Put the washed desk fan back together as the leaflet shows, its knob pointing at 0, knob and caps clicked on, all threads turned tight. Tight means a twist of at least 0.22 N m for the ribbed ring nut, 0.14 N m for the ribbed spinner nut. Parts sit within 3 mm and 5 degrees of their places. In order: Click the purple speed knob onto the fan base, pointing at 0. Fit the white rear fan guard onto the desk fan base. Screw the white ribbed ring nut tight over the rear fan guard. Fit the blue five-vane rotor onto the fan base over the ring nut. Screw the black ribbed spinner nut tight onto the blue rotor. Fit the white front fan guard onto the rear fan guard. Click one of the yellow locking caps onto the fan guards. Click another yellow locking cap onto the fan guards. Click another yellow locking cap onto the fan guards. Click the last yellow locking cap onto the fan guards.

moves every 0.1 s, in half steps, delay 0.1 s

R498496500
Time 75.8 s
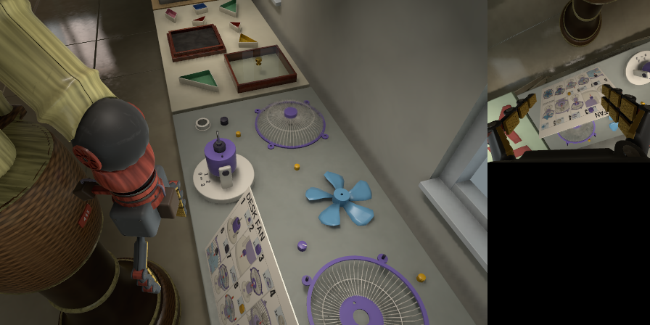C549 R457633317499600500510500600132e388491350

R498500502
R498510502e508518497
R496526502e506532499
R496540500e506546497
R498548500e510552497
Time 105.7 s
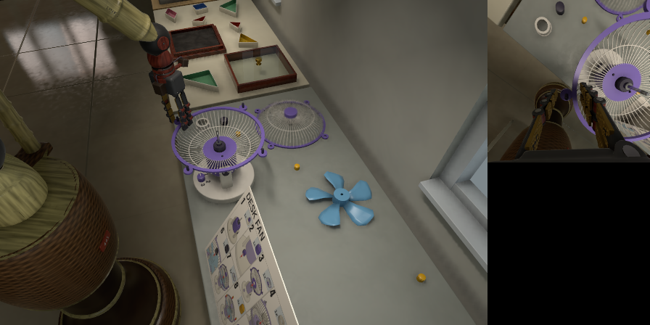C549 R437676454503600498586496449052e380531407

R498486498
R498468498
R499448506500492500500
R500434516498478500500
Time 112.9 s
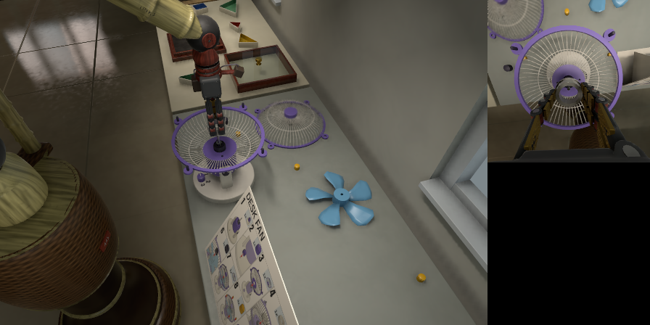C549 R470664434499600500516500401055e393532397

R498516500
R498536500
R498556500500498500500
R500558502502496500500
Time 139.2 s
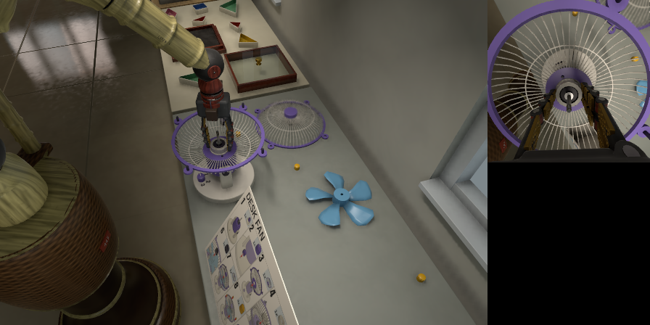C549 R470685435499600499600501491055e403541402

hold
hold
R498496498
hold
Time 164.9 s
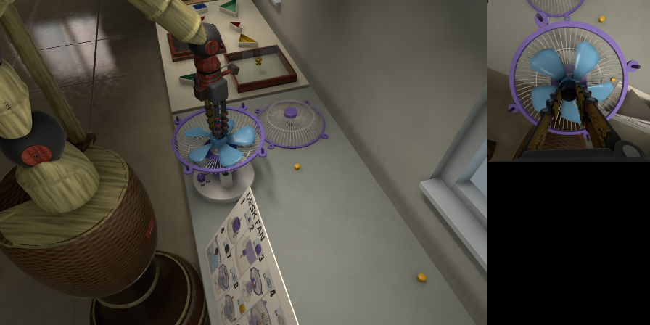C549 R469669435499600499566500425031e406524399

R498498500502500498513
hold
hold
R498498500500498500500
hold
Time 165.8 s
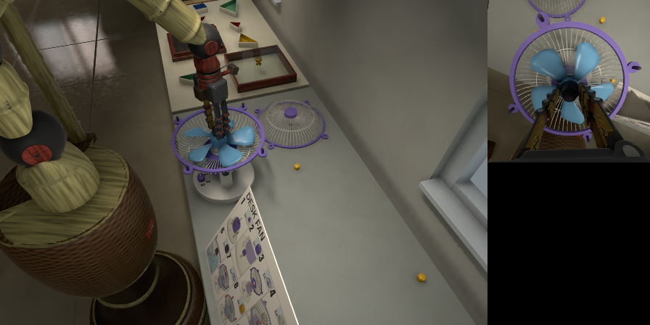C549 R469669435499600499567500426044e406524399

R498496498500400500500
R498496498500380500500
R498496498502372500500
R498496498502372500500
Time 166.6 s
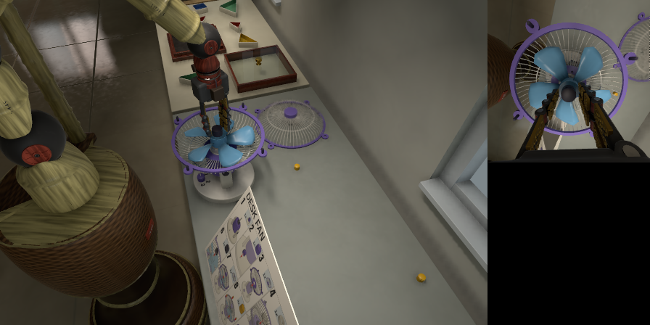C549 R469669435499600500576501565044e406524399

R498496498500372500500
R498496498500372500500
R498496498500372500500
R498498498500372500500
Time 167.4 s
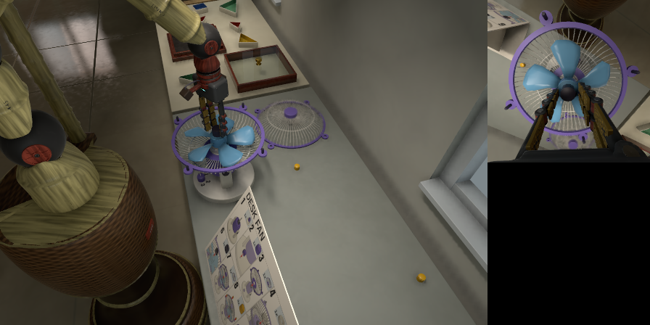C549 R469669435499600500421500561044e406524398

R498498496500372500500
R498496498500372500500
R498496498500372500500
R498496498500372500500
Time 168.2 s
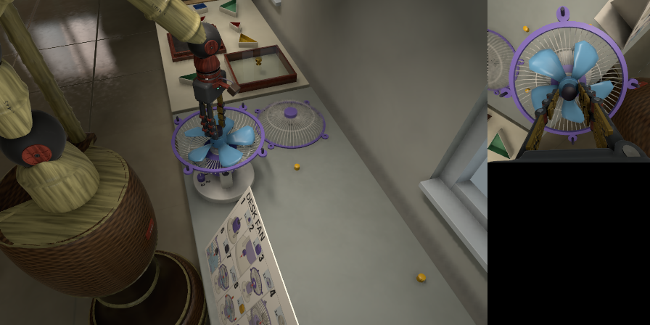C549 R469669435499600499457499410044e406524399

R498496498502408500500
R498496496500442500474
R498496498500472500500
hold
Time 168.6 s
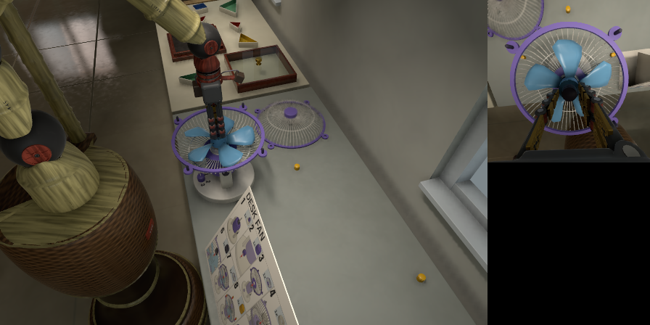C549 R469668435499600500517500402044e406524398

R498498498
hold
hold
hold
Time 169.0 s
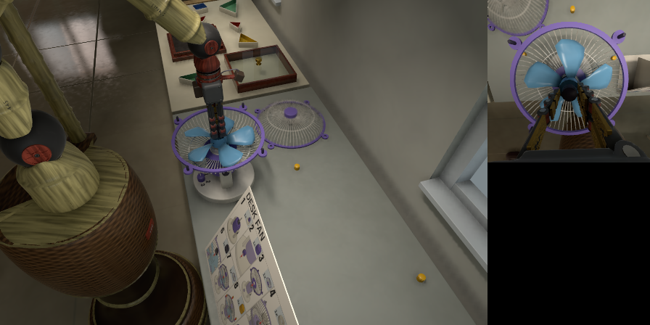C549 R470668435499600500524500403035e406524398

hold
hold
hold
R498496500500514500500
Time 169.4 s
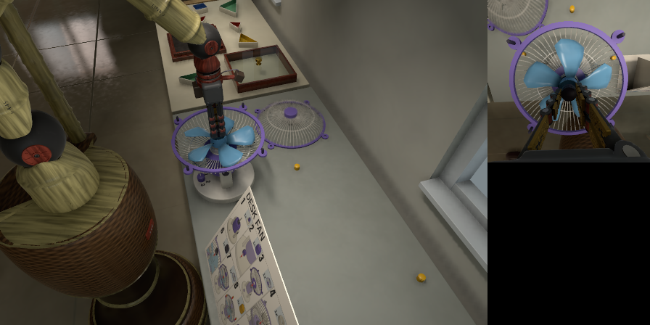C549 R470669435499600499524500403031e406524399

R498496500500538500500
R498496500500570500500
R498496500500600500500
R498496500500620500500
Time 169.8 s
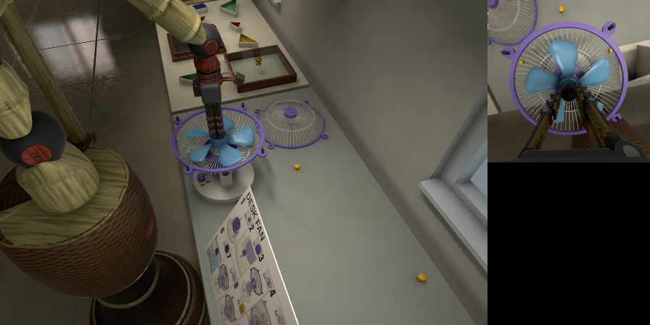C549 R470669435499600499500499400031e406524399

R496496500500630498500
R496496500500630500500
R496496500500630500500
R496496498500630500500
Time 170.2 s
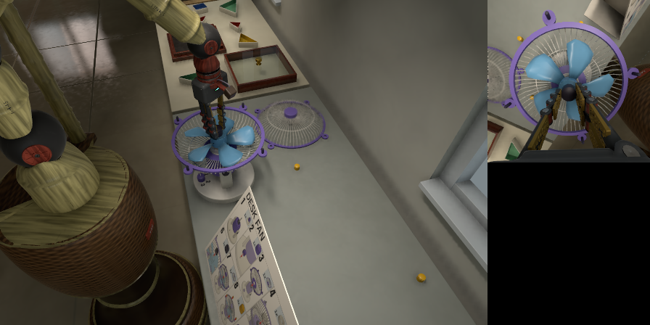C549 R470669435499600499425499434031e406524399

R496496498500630500500
R496496498500630500500
R496496500500630500500
R496496500500630500500
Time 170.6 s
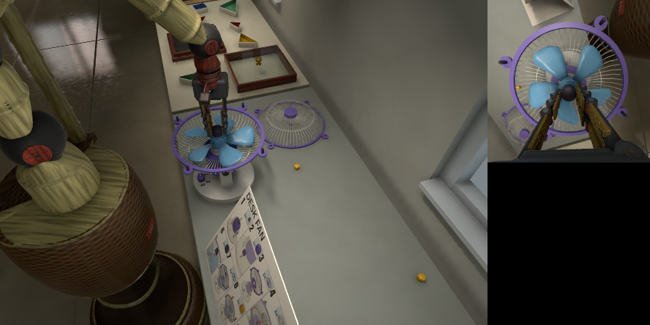C549 R470669435499600499400499506031e406524399

R494496501500630500500
R494496501500630498500
R494496501500630498500
R494496501500630500500
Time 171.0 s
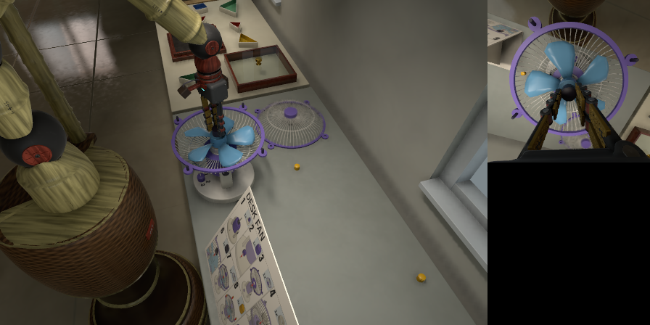C549 R470669435499600499451500587031e406524399

R496496500500630500500
R496496500500630500500
R496496500500630500500
R496496500500630500500
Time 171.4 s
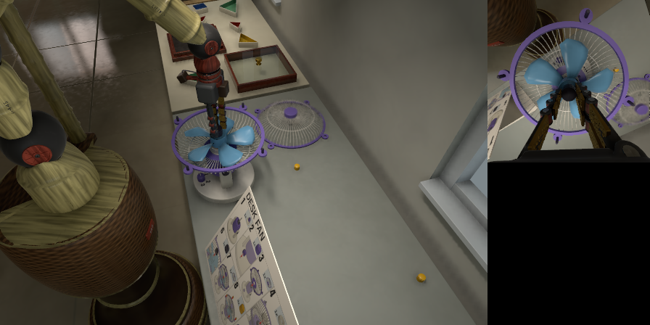C549 R470669435500600499537501593031e406524399

R496496500502630500500
R496496502502630500500
R496496502500630500500
R496496502500630500500
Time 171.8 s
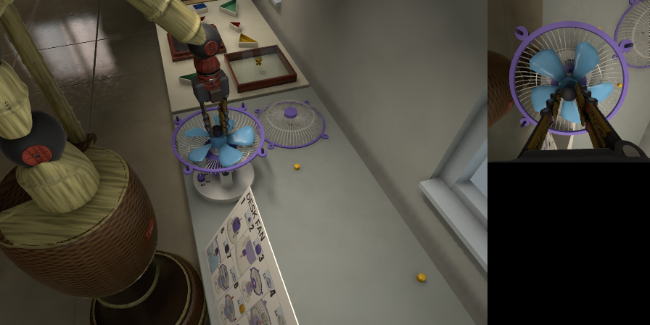C549 R470669435499600499596501529031e406524399

R496496502502630500500
R498496500502616498500
R498496500502592498500
R498496502500560500500
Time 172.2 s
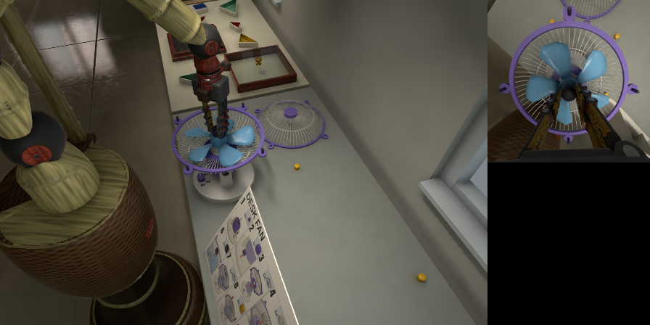C549 R470669435499600499589501454031e406524399

R498496502500530500500
hold
hold
R498496500502502498513
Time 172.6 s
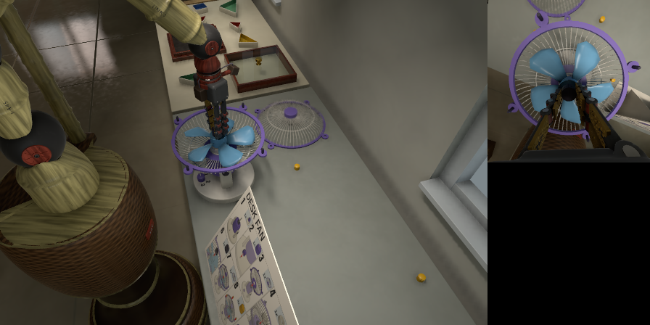C549 R470669435499600499567500426031e406524399

hold
hold
R498496500500500500500
hold
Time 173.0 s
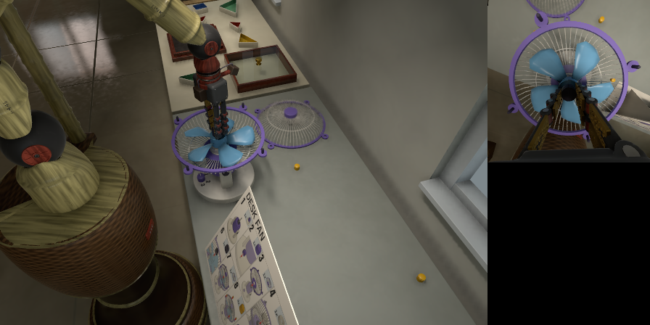C549 R469669435499600500566500425031e406524399

R498496500
hold
hold
R498496498500496500500
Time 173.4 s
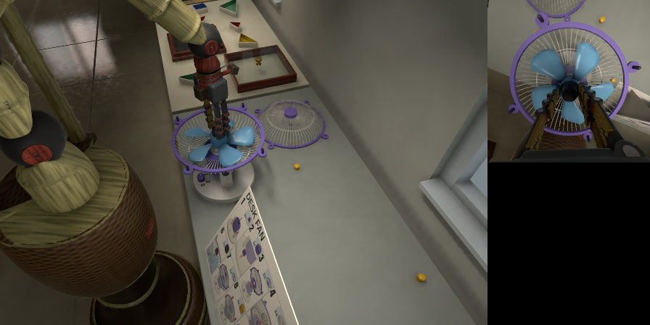C549 R469669435499600499567500425044e406524399

R498496498500474500500
R498498498500448500500
R498498498500414500500
R498496498500388500500
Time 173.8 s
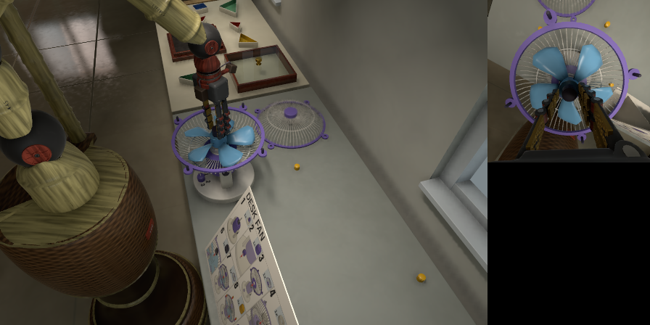C549 R470669435499600499578500438044e406524399

R498496498502376500500
R498496498502372500500
R498498498500372500500
R498496498500372500500
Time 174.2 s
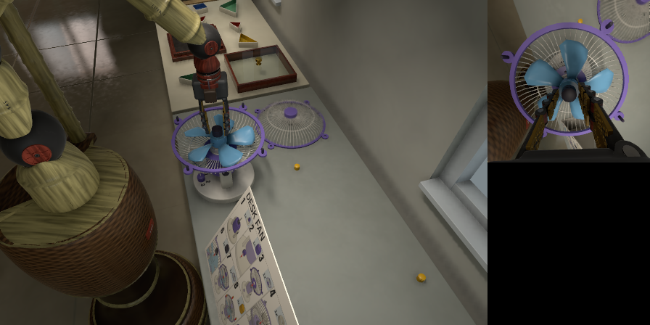C549 R469669435499600500599501514044e406524398

R498496498500372500500
R498496498500372500500
R498498498500372500500
R498498498500372500500
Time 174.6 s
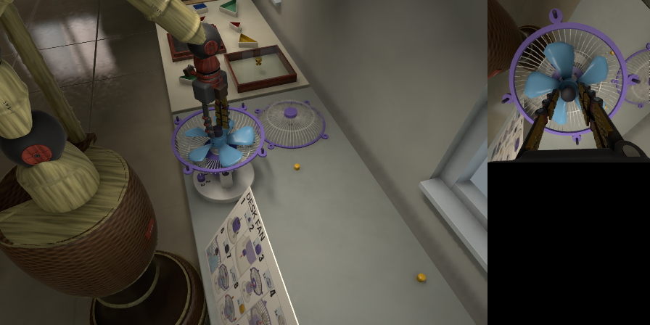C549 R470669435500600500551501586044e406524398

R498496498500372500500
R498496498500372500500
R498496498500372500500
R498498498500372500500
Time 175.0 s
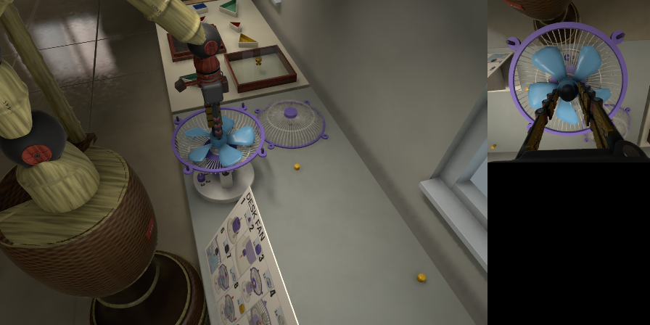C549 R469669435499600500465500594044e406524398

R498496498500372500500
R498496498500372500500
R498496498500372500500
R498498496500372500500
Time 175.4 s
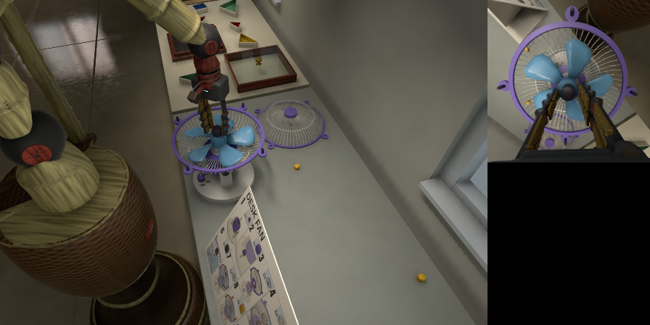C549 R470669435499600500405499532044e406524399

R498498496500372500500
R498496498500372500500
R498496498500372500500
R498496498500372500500
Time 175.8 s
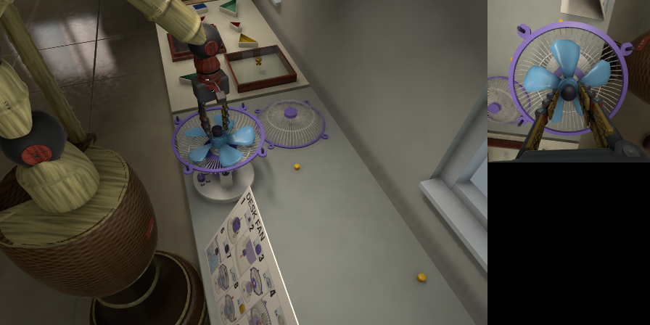C549 R469669435499600499416499446044e406524399

R498498498500372500500
R498496498500376500500
R498496498500396500500
R498496498502422500474
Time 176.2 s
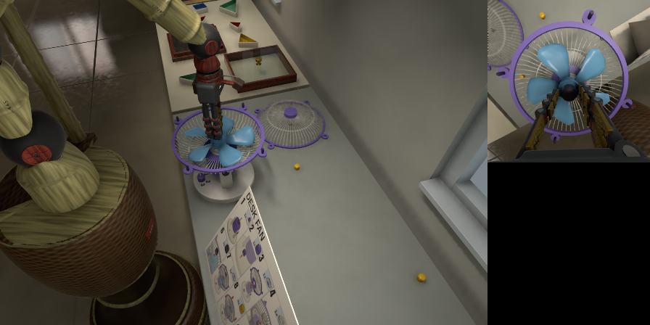C549 R470669435499600499488499401044e406524399

R496498498502458500500
R498496498500484500500
R498496498
hold
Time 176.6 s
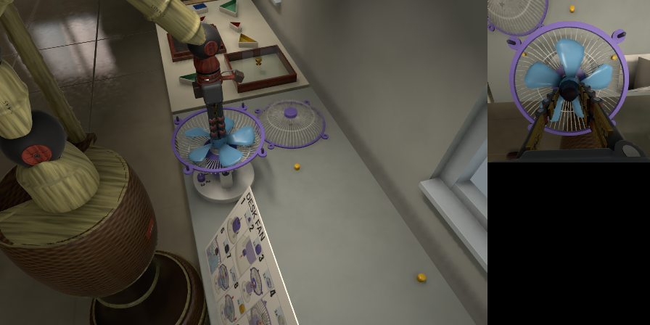C549 R469669435499600500524500403042e406524399

hold
hold
hold
R496498500500504500500
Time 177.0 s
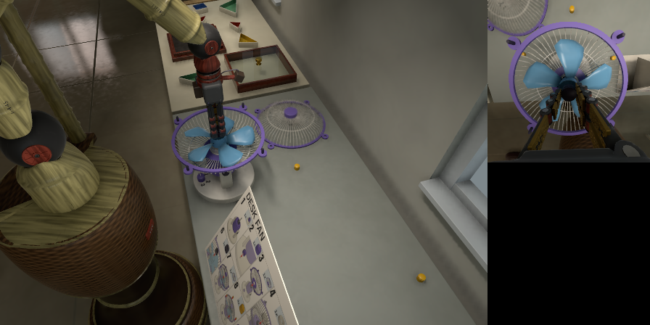C549 R470669435499600499524499403031e406524399

R496498500502526500500
R496498500502552500500
R496498500500586500500
R496498500500612500500
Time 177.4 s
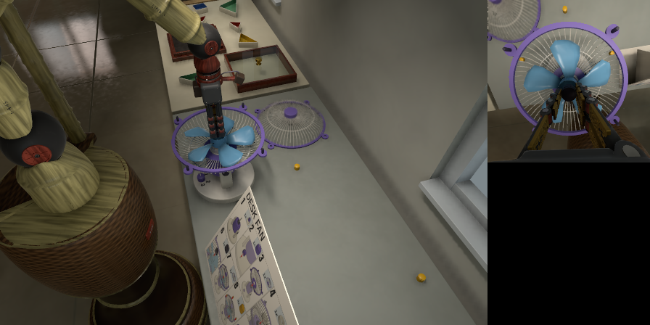C549 R470669435499600499513500401031e406524399

R496498500500628500500
R496498500500630500500
R496498500500630500500
R496498500500630500500
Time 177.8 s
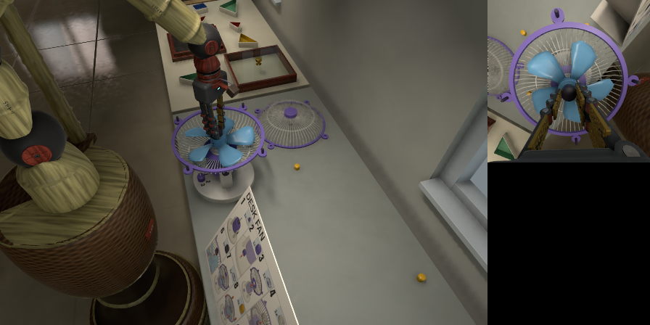C549 R470669435499600499433499426031e406524399

R496498500500630500500
R496498500502630500500
R496498500502630500500
R496498500502630500500
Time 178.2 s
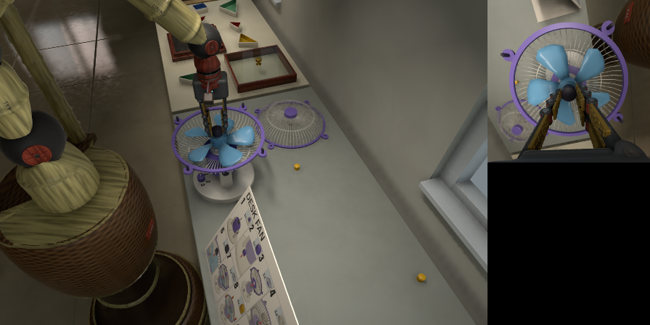C549 R470669435499600499400499494031e406524399

R496498500500630500500
R496498500500630498500
R496498500500630498500
R496498500502630498500
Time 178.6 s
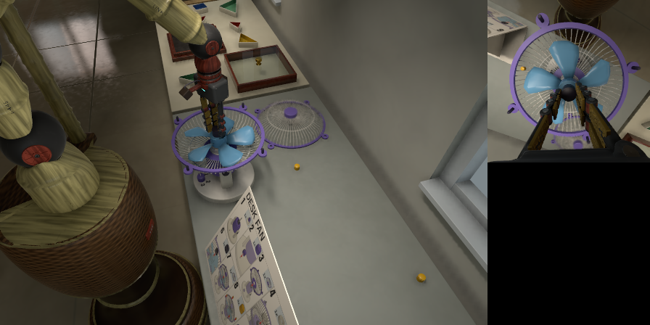C549 R470669435499600499442500581031e406524399

R496498502502630500500
R496498502502630500500
R496498502502630500500
R496498502500632500500
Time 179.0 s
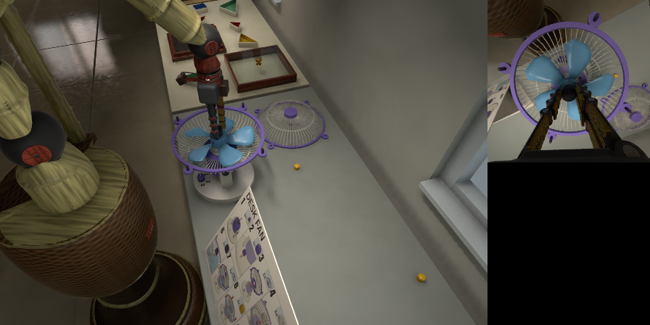C549 R470669435499600499526501597031e406524399

R496498500500632500500
R496498500502630498500
R498498500502630498500
R498498500502630498500
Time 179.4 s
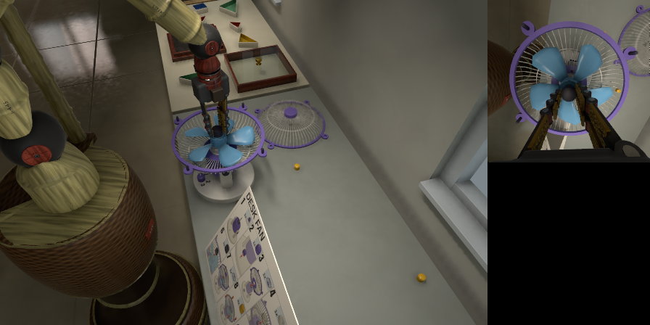C549 R470669435499600499592501540031e406524399

R498498500500630500500
R498498500500626500500
R496496500500606498500
R496496500502578498500
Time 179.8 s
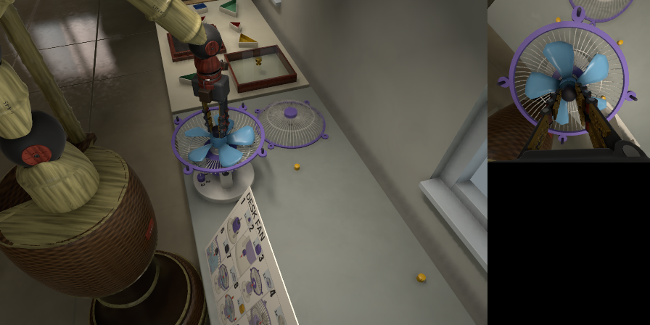C549 R470669435499600499589501454031e406525399

R496496500502544500500
R496496498500518500500
hold
hold
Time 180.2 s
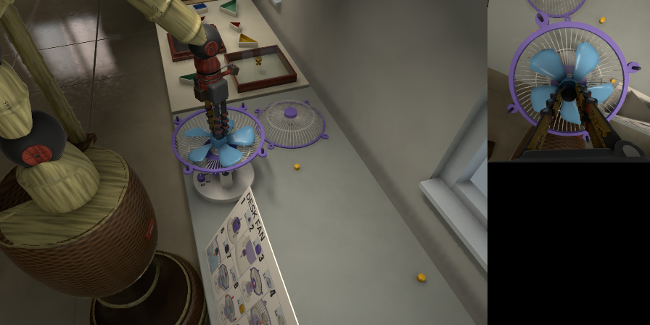C549 R470669435499600499567500426031e406524399

R496496498500502500513
hold
hold
hold
hold
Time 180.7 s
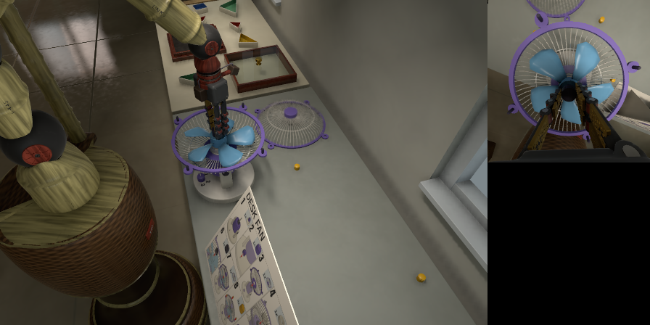C549 R470669435499600499567500425034e406524399

hold
R500498498500496500500
R498498498500478500500
R498498498500454500500
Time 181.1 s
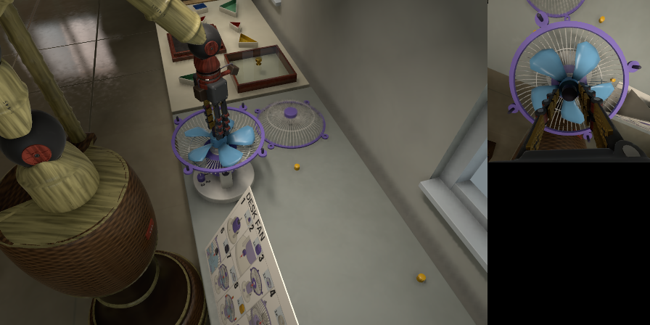C549 R469669435499600499567500426044e406524399

R498496498502422500500
R498496498502400500500
R498496498500388500500
R498498498500386500500
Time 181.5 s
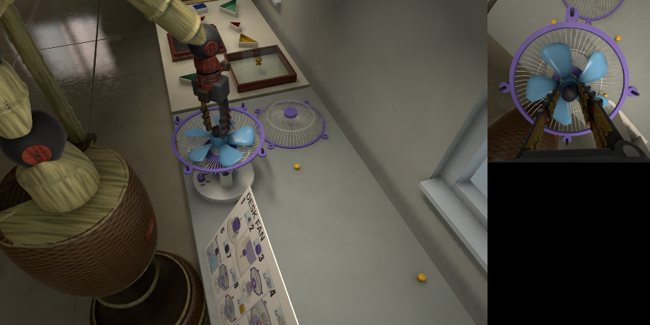C549 R470669435499600500594501465044e406524399

R498496500500386500500
R498496498500386500500
R498496498500386500500
R498498498500386500500
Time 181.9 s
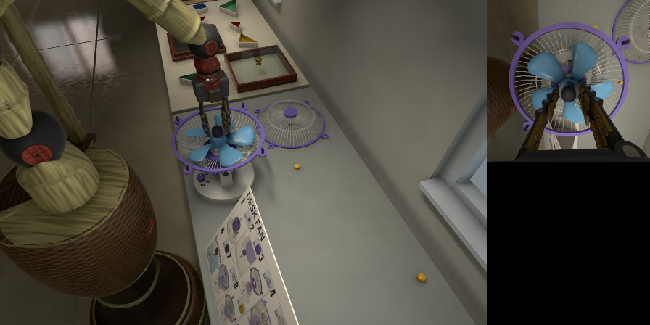C549 R470669435499600499591501542044e406524399

R498498498500386500500
R498496498500388500500
R498496498500406500500
R498496498500432500474
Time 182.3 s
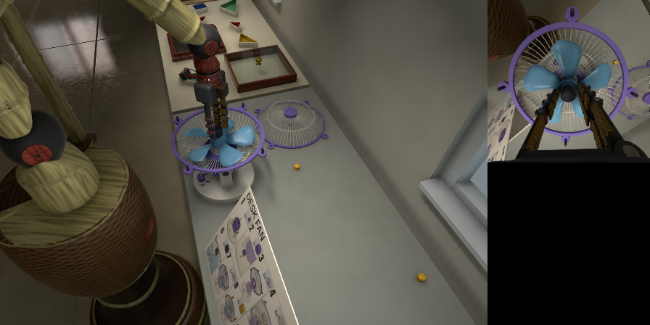C549 R470669435500600499534501594044e406524399

R498498498500464500500
R498496498500486500500
R498496498
hold
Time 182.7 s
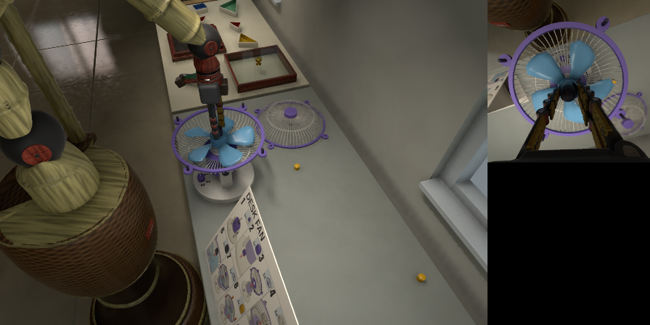C549 R470669435500600499502501600041e406524399

hold
hold
hold
R498496502502504500500
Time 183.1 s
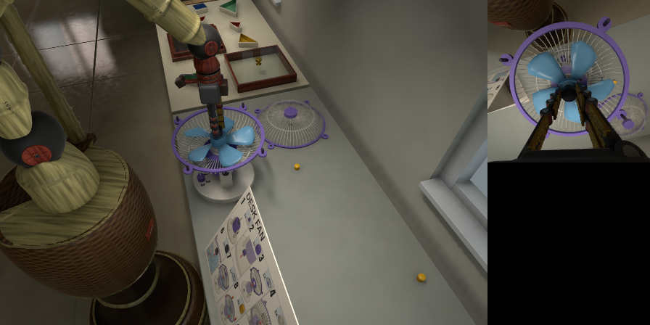C549 R469669435500600499502501600031e406524399

R498496502502524500500
R498496502502550500500
R498496502502582500500
R498496502502606500500
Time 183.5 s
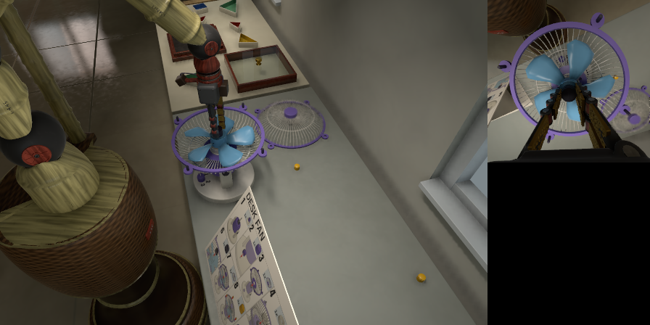C549 R469669435499600499517501598031e406525399

R498496502502618500500
R498496502502618498500
R498496500502600498500
R498496500502578500500
